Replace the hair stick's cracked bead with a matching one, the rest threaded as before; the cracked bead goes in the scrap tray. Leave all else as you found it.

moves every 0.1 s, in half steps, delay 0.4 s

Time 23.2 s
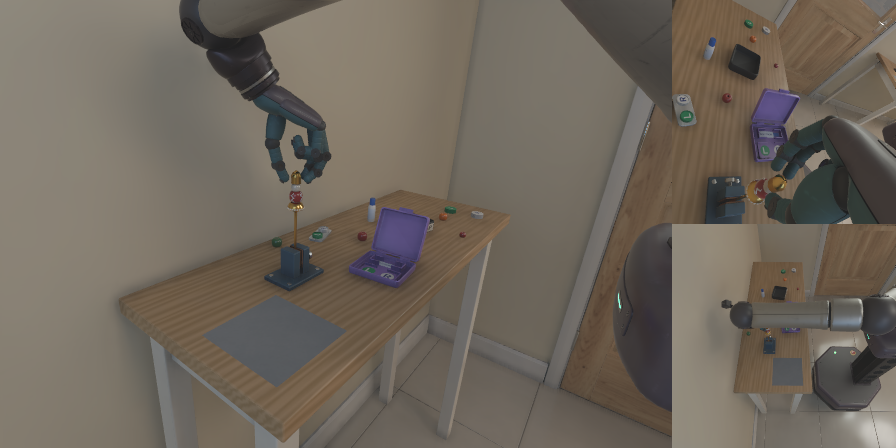C520 R486533395500600500592500539017t515530624i524563625m506562625r490540566l479539559e524466320

R503498497500378500500t500498500i500496500m500500499
R503498497500366500500i500496500m500501499
R504500499501362502500t499500500i499500500m500498499
R504500499501360502500t500508499i499498499m500494499r500500499l500500499
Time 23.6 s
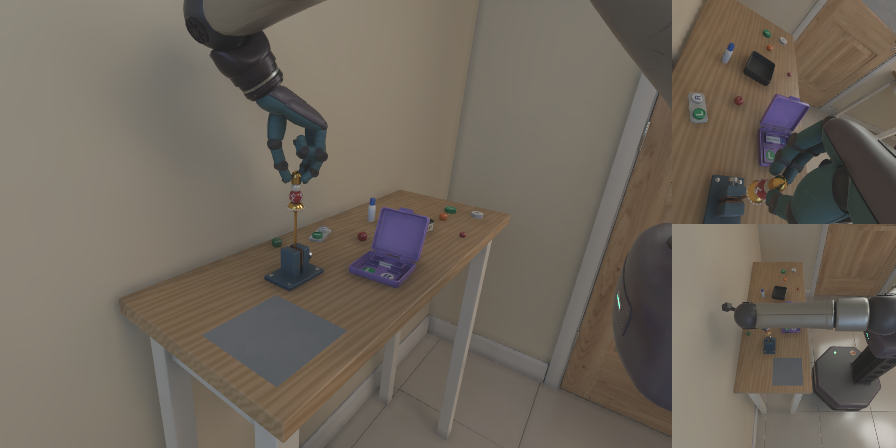C520 R486533395500600499578500562011t515532624i524559625m506558626r490540566l479539559e527461315

R503500497501360502500t501514496i498495498m499491497r500500497l500500497
R503500497501364502500t501518494i498492497m499491496
R504498499501380502500r500500497
R504496499503400503500i499492497m500491497r500500497l501500498
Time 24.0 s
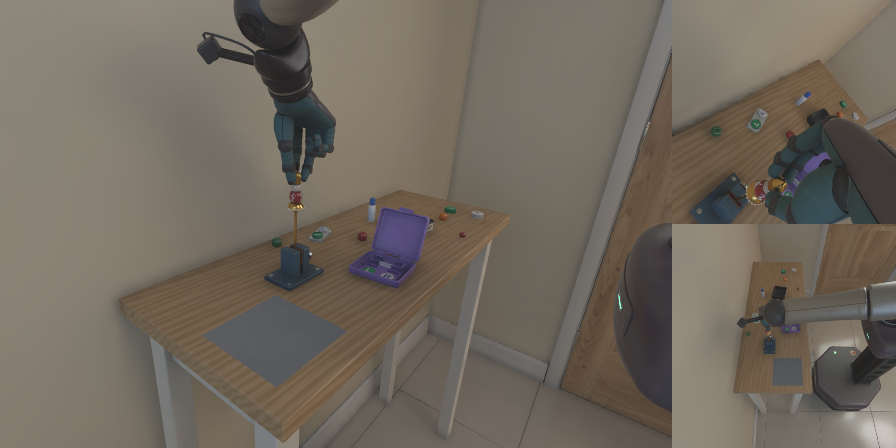C520 R486533395500600499511501599011t515532624i524558625m507558625r490540566l479539559e542445309

R504496499503414503500t500515495l501501498e574460613
R504496499501422502500r500500497l501501498
R504498499501424502500m499491496r500500497l500500498e563486612
R504496502500426503500e559496610
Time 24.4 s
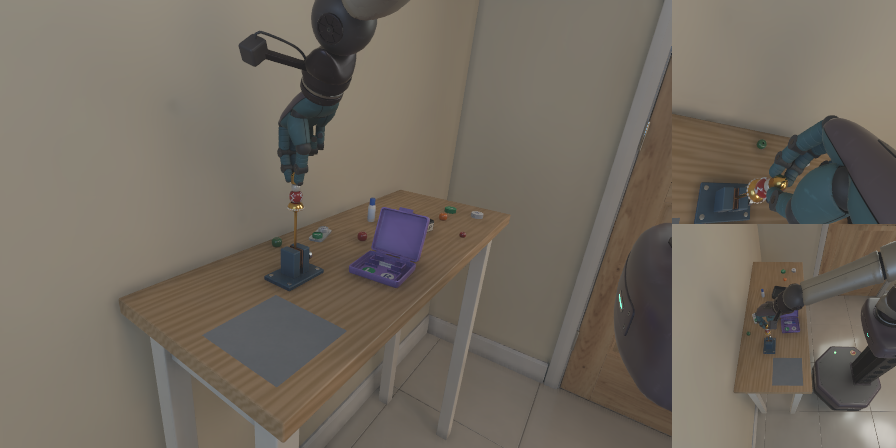C520 R486533395501600499449502586007t516535624i523557625m506556625r490540563l479540556e554433321

R504496502498426501500r500501497l500500498
R504496502498420501500e546514605
R504496502498408501500
R503496500497394503500t499514495r499501499l500501499
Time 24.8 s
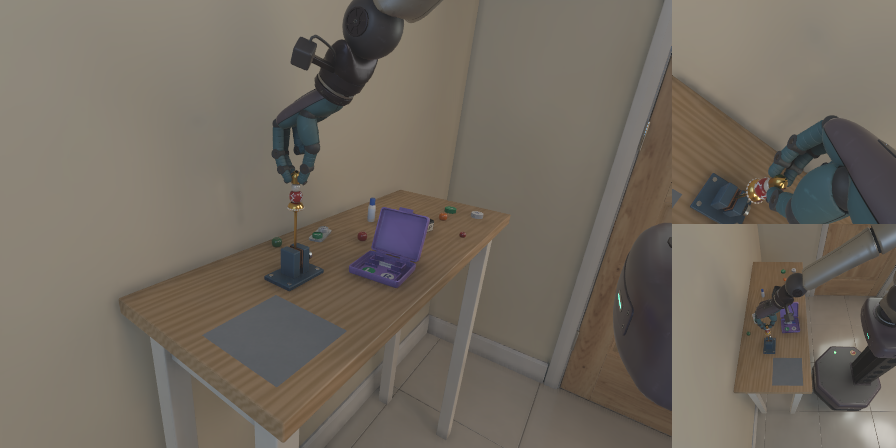C520 R486533395501600500413501549007t516535624i524557625m506556625r491540559l479540553e569427344

R501496502497382503500
R501496502497370503500
R503496503497364503500r500502499l500501499
R503496503497362503500e450588587
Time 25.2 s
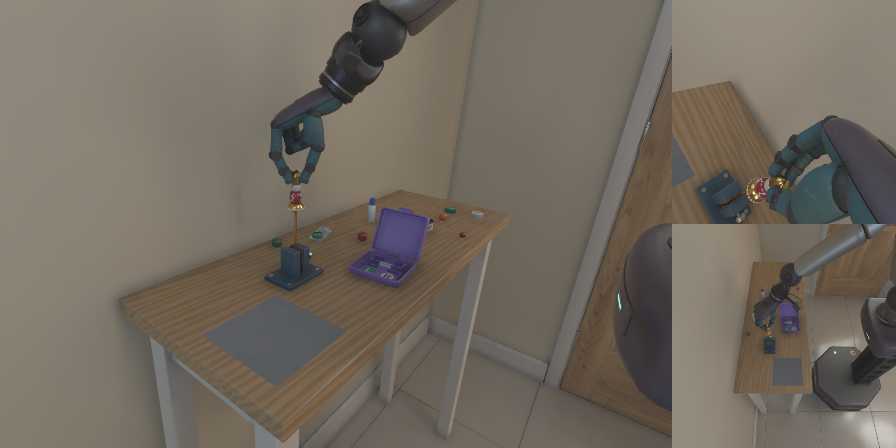C520 R486533395502600501400502500007t516535624i524557625m505556625r490541557l479541552e576430362

R503496503498362501500
R501496502500364500500
R501496502499370498500
R501496502499386498500
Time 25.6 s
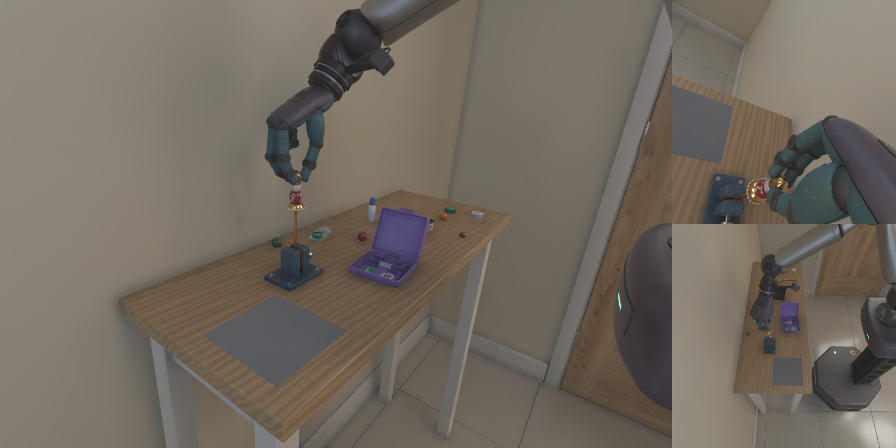C520 R486533395500600501421501438007t515534624i524556625m505556625r490542556l478542551e575438376

R501496502499422498500
hold
hold
hold
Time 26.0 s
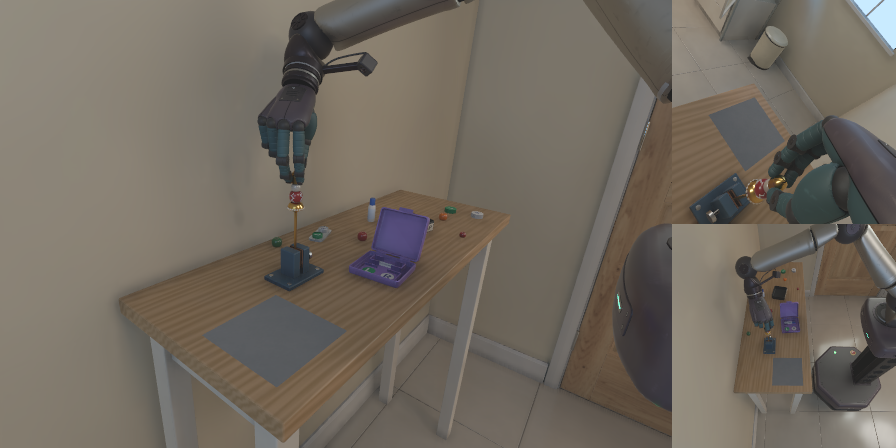C520 R486533395499600500496500400007t516534624i524557625m505556625r490543556l478542551e560457386

hold
Rm500491495
R503496500502502499500t499507498i499496499m500496498
R503496500502504499500t500499500i500501500m500501500
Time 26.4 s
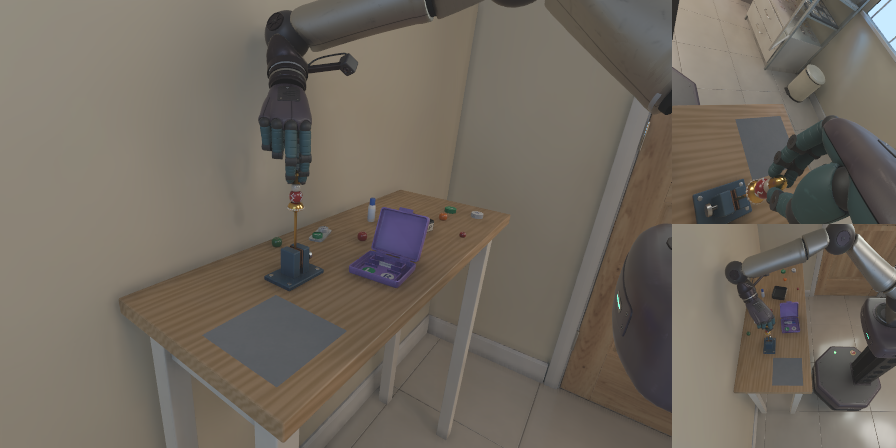C520 R486533395500600499513499401007t515535624i524557625m505556625r490543556l478542551e556460386

R503496500500510500500t500497500i500502500m500502500
R503498500500520500500t500496500i500504500m500504500
R503498500500556500500t500494500i500506500m500508500r500498502l500499502
R503498500500594500500t500496501i499507500m501509500r500499504l500499503
R504498499500622500500i499504500m501505500r500497505l501498506
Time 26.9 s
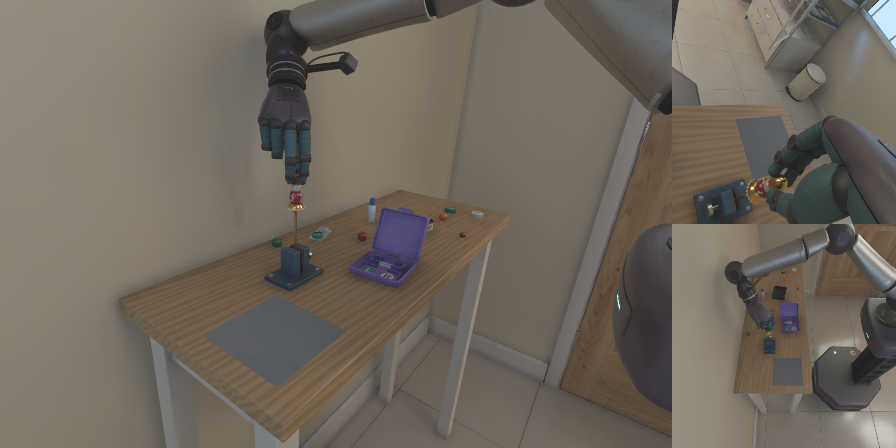C520 R486533395500600500511500401010t516533624i525559625m505558626r490543556l478542551e556460386

R504498499500634500500r500499506l500499504
R504498499501638502500r500500504
R504498499501640502500m500499500r500501504l500500502
R506498500501640502500r500500502
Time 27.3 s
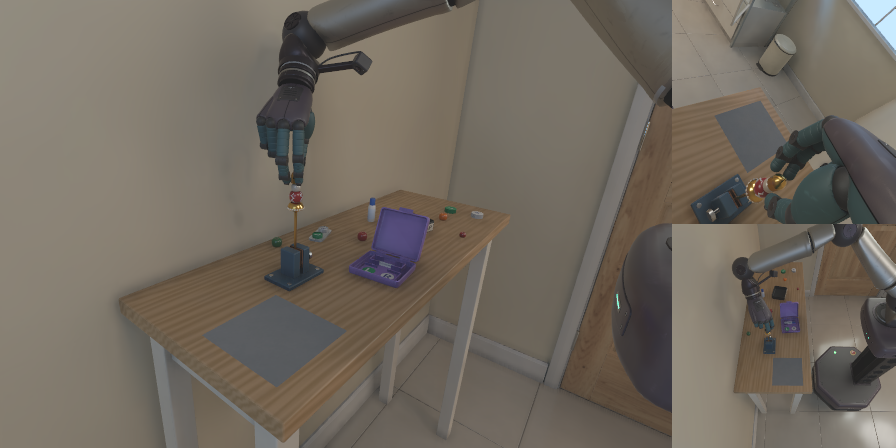C520 R486533395500600500468500405023t515528625i524565625m506567626r490541559l478541554e565452385

R506500500500638503500r500500502
R504500499501624502500r500499501l500500501
R504500499501610502500
R503498500501596502500
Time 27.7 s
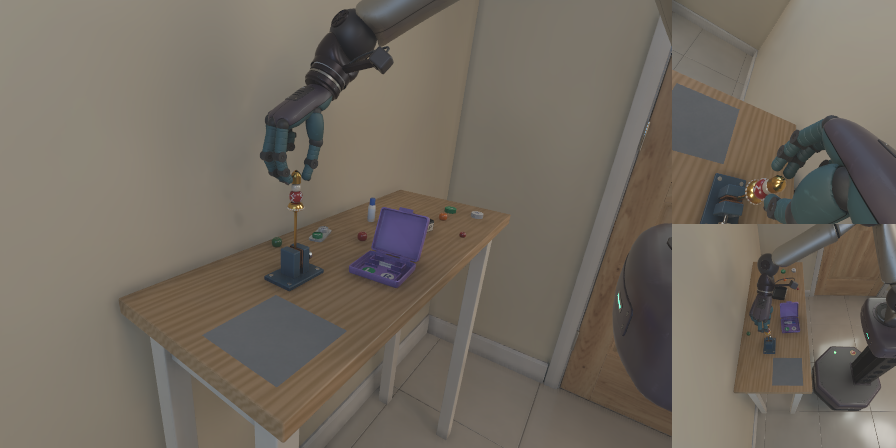C520 R486533395501600500410501457023t515528625i523565625m506566626r490541565l478540557e576437374

R502496499501588502500l501499501
R502494499501582502500e449488386
R500494497501578502500
R502496499501576502500e439510384
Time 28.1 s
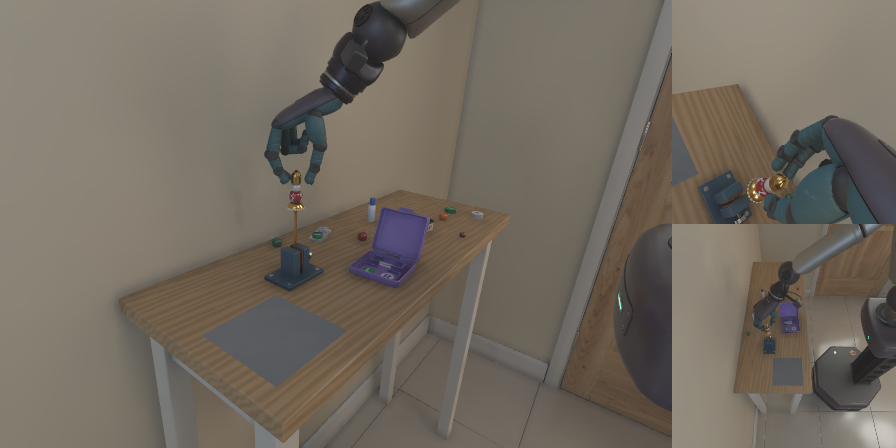C520 R486534395501600499403501523022t515528625i523565625m506565626r490540566l478540558e574428356

R500496500503582500500e434522381
R500496500503588500500
R498494501504596499500
R500494500504610499500
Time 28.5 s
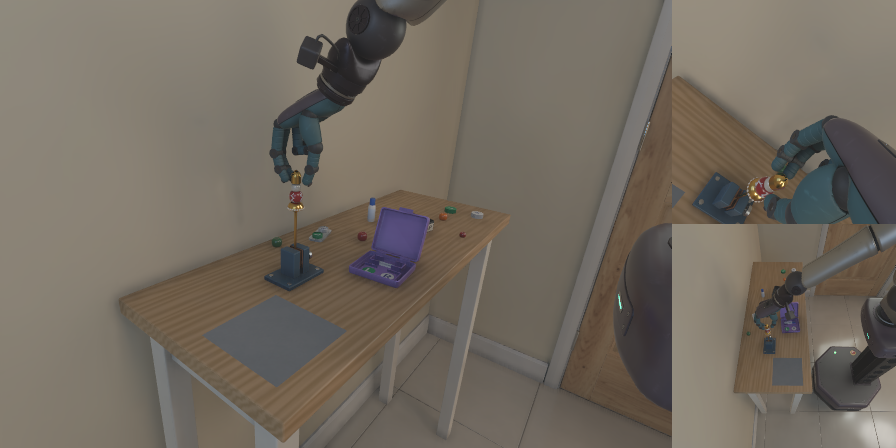C520 R486533395500600498423501564022t515528625i523565625m506565626r490540566l479539559e565427337

R500492500504624499500
R500492500504634499500e398604426
R499494498504638499500
R499496498502638499500
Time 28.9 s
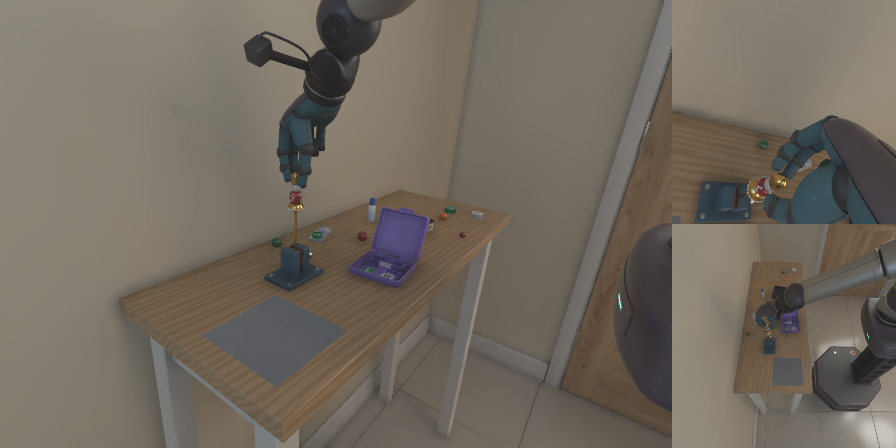C520 R486534395500600498460502592022t515528625i523565625m506565626r490540566l479539559e556432323

R502500499502638499500
R503500497500632497500
R503500497499614498500
R503500497499574498500
